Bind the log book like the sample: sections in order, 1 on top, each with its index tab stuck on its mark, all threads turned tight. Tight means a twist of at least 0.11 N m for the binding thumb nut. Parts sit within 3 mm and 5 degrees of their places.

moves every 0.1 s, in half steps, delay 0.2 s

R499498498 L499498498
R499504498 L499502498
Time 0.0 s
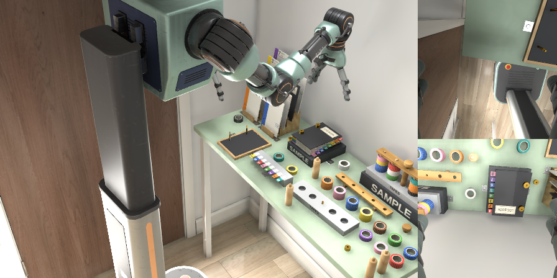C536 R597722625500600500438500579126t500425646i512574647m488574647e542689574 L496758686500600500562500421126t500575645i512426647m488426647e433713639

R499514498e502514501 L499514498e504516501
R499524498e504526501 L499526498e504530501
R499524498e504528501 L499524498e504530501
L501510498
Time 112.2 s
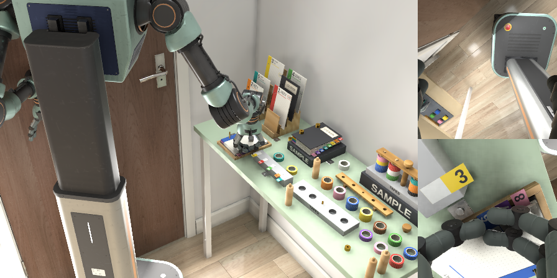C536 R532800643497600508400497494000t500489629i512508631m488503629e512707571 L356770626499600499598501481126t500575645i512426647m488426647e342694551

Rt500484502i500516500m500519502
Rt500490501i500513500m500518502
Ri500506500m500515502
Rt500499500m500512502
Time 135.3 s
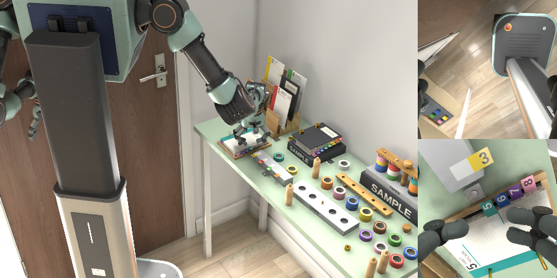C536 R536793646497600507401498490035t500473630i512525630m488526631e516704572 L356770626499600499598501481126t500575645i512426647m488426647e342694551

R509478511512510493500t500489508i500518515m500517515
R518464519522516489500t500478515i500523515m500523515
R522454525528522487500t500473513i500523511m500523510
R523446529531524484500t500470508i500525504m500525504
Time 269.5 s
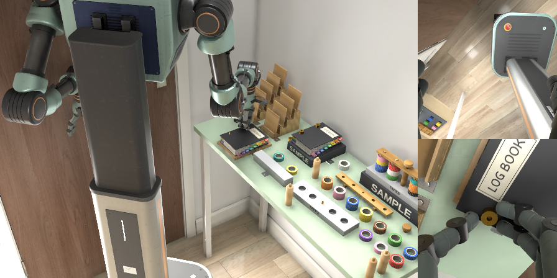C536 R533790674501600500455500411018t500482645i512517646m488517646e511718598 L389770631499600499596501473126t500575645i512426647m488426647e369694557

R499502498500502500500t500505500i500496500m500496500
R499502498500504500500i500501500m500496500
R499502498500512500500t500501500i500499500m500499500
R499502498499522502500t500505498i500496499m500498499
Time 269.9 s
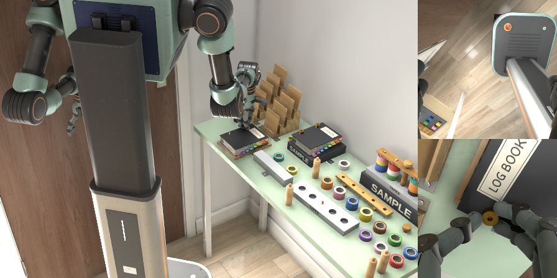C536 R533790674501600500455500411011t500486645i512515647m488513646e511718598 L389770631499600499596501473126t500575645i512426647m488426647e369694557

R499502496499546502500t500509496i500491497m500495498
R501502496500572500500t500512494i500489496m500492497
R499502496500596500500
R499500496500610500500t500512495m500492497
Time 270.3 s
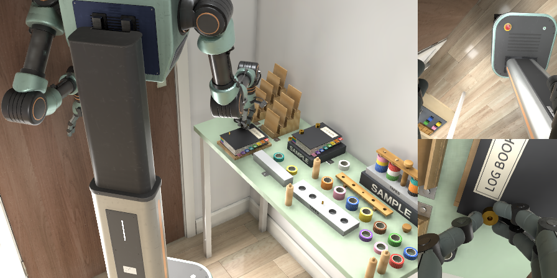C536 R533790674500600500439500421008t500488645i512514647m488512646e512718598 L389770631499600499596501473126t500575645i512426647m488426647e369694557

R499500496500616500500m500493497
R497500495500620500500
R497500495500618500500
R497500495499618502500
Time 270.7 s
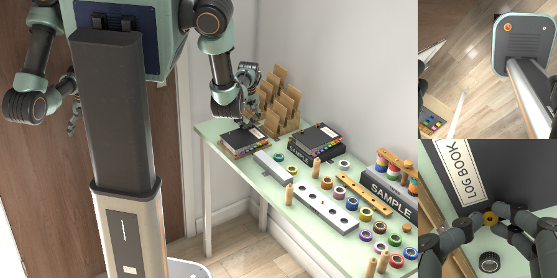C536 R534790673501600500401501485006t500488645i512513646m488510646e512718598 L389770631499600499596501473126t500575645i512426647m488426647e369694557

R495500496502618501500
R495500496502622501500
R495500496500622500500
R494500498500620500500
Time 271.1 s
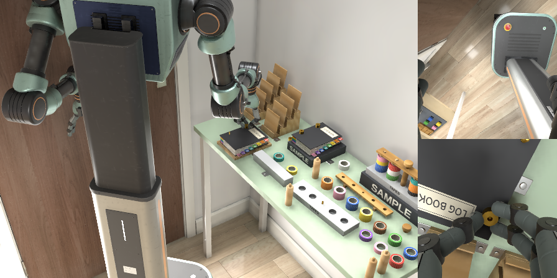C536 R534790673501600500424501564006t500488645i512512646m488510645e512718597 L389770632499600499596501473126t500575645i512426647m488426647e369694557

R494500500502616501500
R494500500502618501500
R494500500502620501500
R495500503500618500500
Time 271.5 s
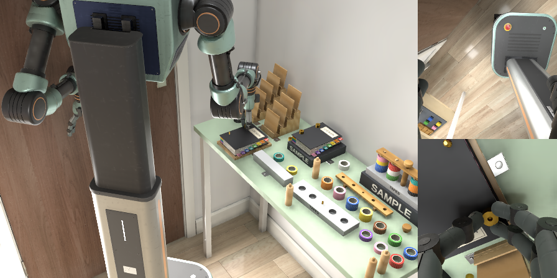C536 R533790672501600500500500600006t500488645i512512646m488510646e511718597 L389770631499600499596501473126t500575645i512426647m488426647e369694557

R495500503500618500500
R497500503502620499500
R497500503502620499500
R499500504501618498500
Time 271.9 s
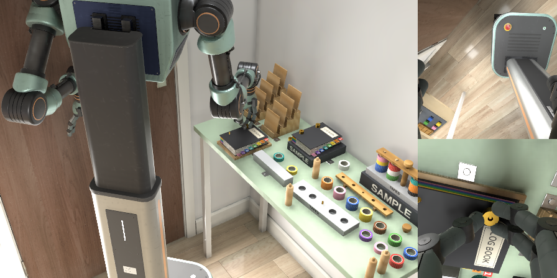C536 R532790672500600499576501565006t500489645i512513646m488511646e511718597 L389770631499600499596501473126t500575645i512426647m488426647e369694557

R501500504500620500500
R501500504502618501500
R501500502501618498500
R504500501501620498500
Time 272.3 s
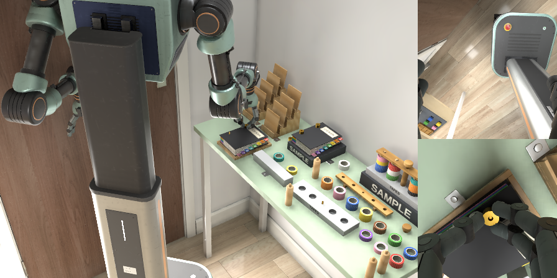C536 R532790673500600499599500483006t500489645i512513646m488511646e511718598 L389770631499600499596501473126t500575645i512426647m488426647e369694557

R504500501500618500500
R504500501500616500500
R502500499500600500500
R502500499501576498500t500510495i500492497m500495498
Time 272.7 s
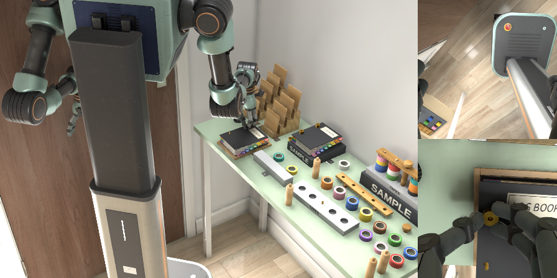C536 R532790673500600500560500420006t500489645i512513646m488511645e511718598 L389770631499600499596501473126t500575645i512426647m488426647e369694557

R501500498500544500500t500512495i500491497m500494498
hold
R501500498500504500500
Rm500496499
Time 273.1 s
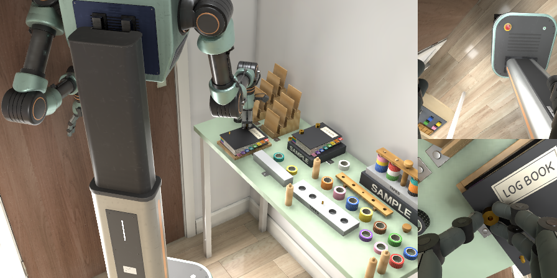C536 R533790674500600500498500400007t500488645i512513646m488510645e511718598 L389770631499600499596501473126t500575645i512426647m488426647e369694557

hold
hold
R501498498500496500500t500510496i500493498m500498499
R501498498500492500500t500503499i500497500m500499500
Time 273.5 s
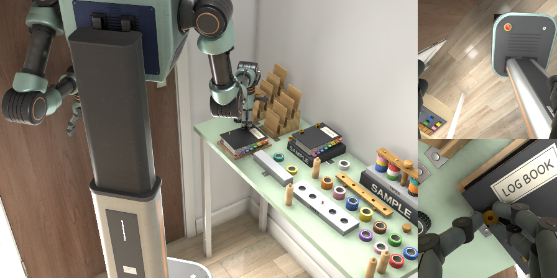C536 R533790674500600500497500400006t500488645i512513646m488509645e511718598 L389770631499600499596501473126t500575645i512426647m488426647e369694557

R499498498500480500500t500499500i500501500m500501500
R499498498500462500500t500498500i500502500m500502500
R498498499498432499500t500496500i500504500m500504500
R498498499498404499500t500496500i500504500m500504500
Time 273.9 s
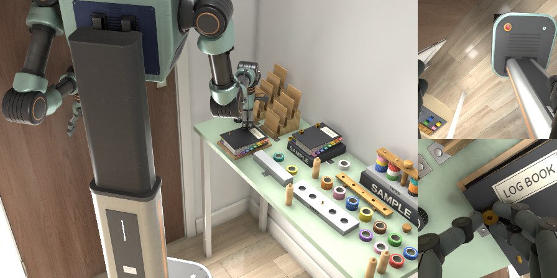C536 R533790673500600500508500400008t500487646i512514647m488509646e511718598 L389770632499600499596501473126t500575645i512426647m488426647e369694557

R498498499500390500500m500504500
R499498498500388500500i500501500m500502500
R499498498500388500500i500499500
R499498498500386500500
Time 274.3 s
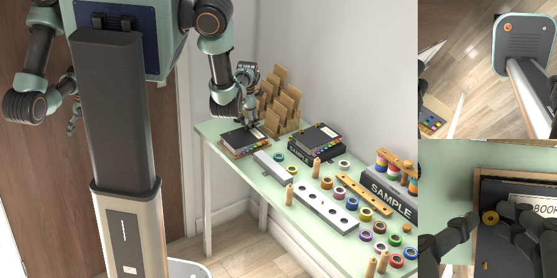C536 R532790673501600499562499422015t500483646i512518646m488513646e511718598 L389770632499600499596501473126t500575645i512426647m488426647e369694557

R499500498501388498500
R499500498501390498500
R500500494498390499500t500502499i500499500
R500500485496386499500t500503499m500496499
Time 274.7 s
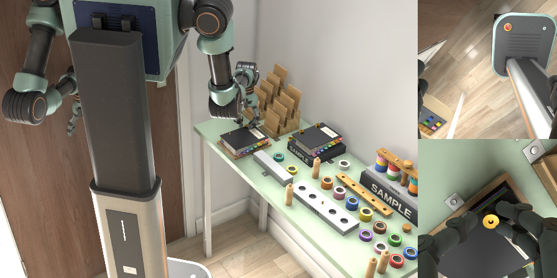C536 R532789673502600500600498492019t500481646i512517646m488516646e510718598 L389770631499600499596501473126t500575645i512426647m488426647e369694557

R504502478497386497500t500504498m500495498
R509506474497384497500t500504499m500497499
R519510470497386495500m500499500
R528510472497384495500
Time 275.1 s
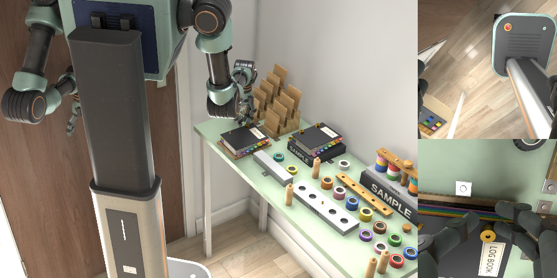C536 R529788676500600504568497573014t500484645i512516646m488514645e509719597 L388771632499600499596501473126t500575645i512426647m488426647e369694557

R515504490500386500500t500497501m500501500
R504500499500386500500
R499498504501386498500t500497501
R497500503501386498500t500497501
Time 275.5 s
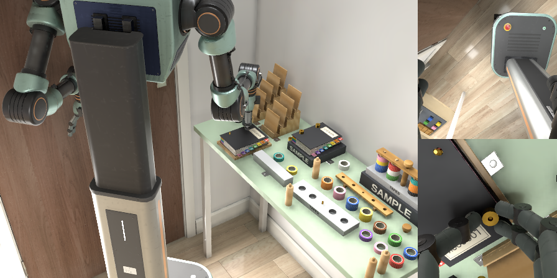C536 R534790672499600503493497600014t500484645i512516646m488515646e512719595 L390770631499600500596501473126t500575645i512426647m488426647e369694557

R499500502500386500500
R504500501499386502500
R506500502501390502500t500498500
R503500503501388502500
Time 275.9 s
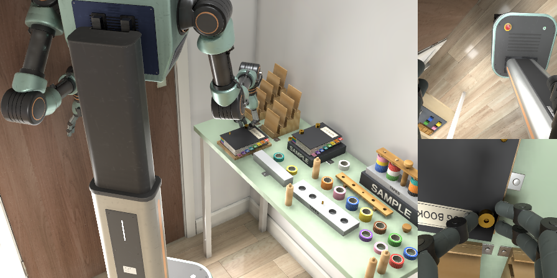C536 R533789672498600502422497563017t500482645i512516646m488515645e513718596 L388770632499600499596501473126t500575645i512426647m488426647e369694557

R499500502499388502500
R497500503499390502500
R497500503500406500500
R497500503500426500500t500500501
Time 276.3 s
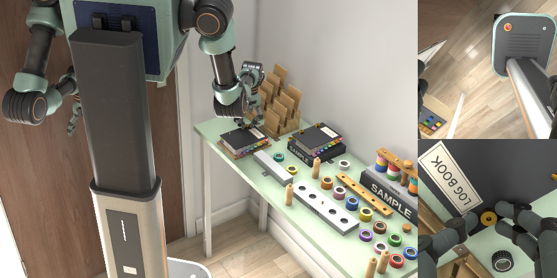C536 R534789673495600499401495487018t500481645i512516646m488515645e514718598 L389770631499600499596501473126t500575645i512426647m488426647e369694557

R498500499500456500500
hold
hold
hold
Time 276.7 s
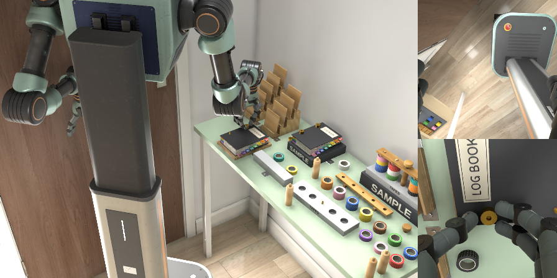C536 R533789673496600497417496445017t500481646i512516646m488515645e513718600 L389770631499600499596501473126t500575645i512426647m488426647e369694557

R498502499t500505500i500495500m500498501
R498504499
R499504498499504502500t500506500m500497501
R499504498499506502500t500505500i500500499m500496501
R499504496498512501500t500502499i500498499m500499500
